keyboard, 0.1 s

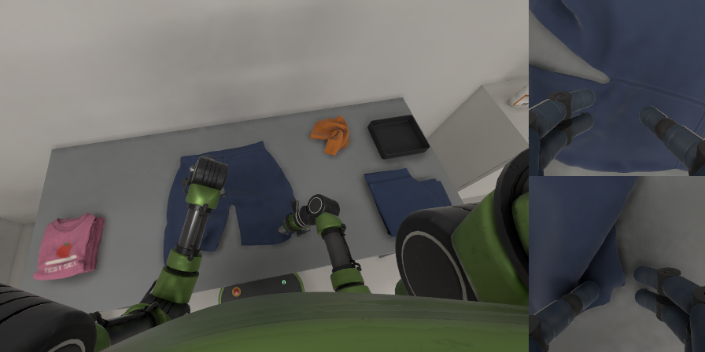R 109 940 229, 0 100 -1, 98 0 18, 30, tips 0 -24 145, 12 23 146, -12 23 147. L -164 772 341, 0 100 0, -40 0 92, 38, tips 0 28 145, 12 -27 147, -12 -27 147. Base. Camera 963, 0 90 44, 100 0 0

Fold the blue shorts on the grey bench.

R> f1
